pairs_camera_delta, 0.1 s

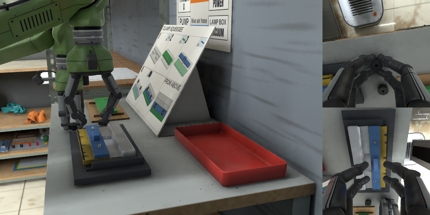R -144 17 729, 2 97 25, -96 9 -27, 30, tips 18 -23 147, 18 23 147, -18 23 147, -18 -23 147. L -235 43 916, 2 97 25, -12 -25 96, 2, tips 19 9 146, 18 -9 147, -18 -9 146, -18 9 146. Base. Camera 1155, -2 -97 -25

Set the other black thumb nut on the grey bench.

R: position x=+1 y=+9 z=+1 index index_x=+0 index_y=+0 index_z=+0 middle middle_x=+0 middle_y=+0 middle_z=+0 ring ring_x=+0 ring_y=+0 ring_z=+0 | L: position x=+0 y=+1 z=+0 grip=+18 thumb thumb_x=+0 thumb_y=+12 thumb_z=+1 index index_x=+0 index_y=-13 index_z=+0 middle middle_x=+0 middle_y=-13 middle_z=+1 ring ring_x=+0 ring_y=+12 ring_z=+1
